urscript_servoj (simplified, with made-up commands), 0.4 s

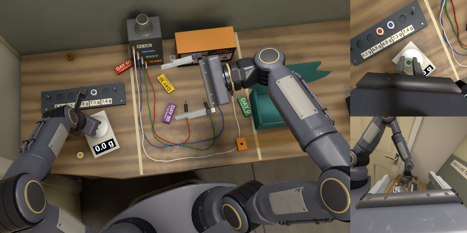R joints -9 -3 -15 111 61 80 47, 364 -97 1231, 11 98 -17, 90 -3 42, 110. L joints -19 29 -18 111 -1 30 138, 465 150 908, 20 -20 -96, -70 -71 0, 21. Torso joints 501. Base. Camera 109 -14 1965, 26 -9 -96, -32 -95 0
right: servoj([-0.1542, -0.0531, -0.2575, 1.9293, 1.0665, 1.3967, 0.8243])
right: rq_move(0)
left: servoj([-0.3300, 0.4987, -0.3097, 1.9445, -0.0142, 0.5266, 2.4068])
left: rq_move(207)
set_torso([0.501])
set_base([0.000, 0.000, 0.0000])

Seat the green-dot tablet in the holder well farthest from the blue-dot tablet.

right: servoj([-0.1543, -0.0532, -0.2574, 1.9286, 1.0664, 1.3967, 0.8252])
left: servoj([-0.2697, 0.5934, -0.3595, 1.7001, 0.0096, 0.6225, 2.5660])
left: rq_move(214)
set_base([0.000, 0.000, 0.0003])
